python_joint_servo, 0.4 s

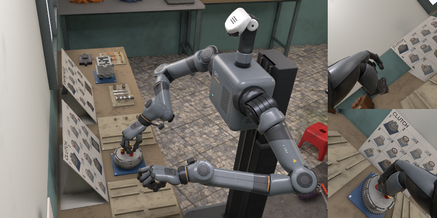R joints 43 44 -68 121 17 -77 75, 514 -20 95, 4 2 -100, 99 16 5, 3, tips 17 37 123, 24 55 125, 6 59 125, -14 43 57. L joints -24 56 -3 129 -6 -19 57, 529 306 198, 64 -12 -76, -74 14 -66, 13, tips 17 -26 108, 26 -67 110, 6 -44 75, -13 -40 67. Torso joints 711. Base. Camera 731 1221 1154, -23 -80 -55, -97 25 4
right.servo_j([0.743, 0.774, -1.183, 2.115, 0.298, -1.349, 1.314])
right.gripper.move(0.003)
right.move_thumb(0.017, 0.037, 0.123)
right.move_index(0.024, 0.055, 0.125)
right.move_middle(0.006, 0.059, 0.125)
right.move_ring(-0.014, 0.043, 0.057)
left.servo_j([-0.416, 0.980, -0.057, 2.248, -0.102, -0.325, 0.994])
left.gripper.move(0.013)
left.move_thumb(0.017, -0.026, 0.108)
left.move_index(0.026, -0.067, 0.110)
left.move_middle(0.006, -0.044, 0.075)
left.move_ring(-0.013, -0.040, 0.067)
torso.move(0.711)
base.move(0.000, 0.000, 0.000)

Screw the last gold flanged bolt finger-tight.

right.servo_j([0.764, 0.527, -1.180, 1.967, 0.221, -1.819, 1.760])
right.gripper.move(0.000)
right.move_thumb(0.019, 0.055, 0.117)
right.move_index(0.023, 0.044, 0.120)
right.move_middle(0.006, 0.047, 0.120)
right.move_ring(-0.013, 0.043, 0.057)
left.servo_j([-0.417, 0.980, -0.057, 2.250, -0.103, -0.327, 0.994])
left.move_index(0.026, -0.067, 0.109)
left.move_ring(-0.013, -0.040, 0.066)
